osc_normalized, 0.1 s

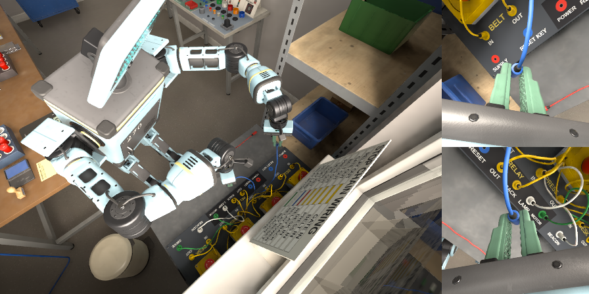R 539 -46 212, 18 -5 -98, 60 -78 15, 12. L 654 208 210, 23 -7 -97, -95 -24 -20, 12. Base. Camera 645 -311 983, -23 44 -87, 90 44 -1

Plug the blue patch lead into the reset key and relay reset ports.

[0.118, 0.066, 0.007, 0.064, -0.068, -0.024, 1.00, 0.073, -0.066, -0.010, -0.099, -0.010, 0.055, 1.00, 0.000, 0.000, 0.000]
